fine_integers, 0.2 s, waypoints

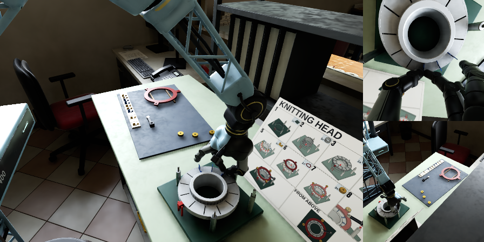R 758 -65 92, 3 15 -99, -52 85 11, 0, tips 0 -12 176, 30 94 176, 0 10 179, -30 94 176. Base. Camera 476 -516 632, 23 79 -57, 96 -28 0
75757,-6484,9185,-8177,29563,2071,0,0,-1179,17576,3034,9447,17615,0,975,17870,-3034,9449,17631,0,0,0

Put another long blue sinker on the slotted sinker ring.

75752,-6491,9111,-8181,29568,2067,0,0,-1379,17576,3034,9546,17610,0,894,17786,-3034,9477,17564,-2,0,0
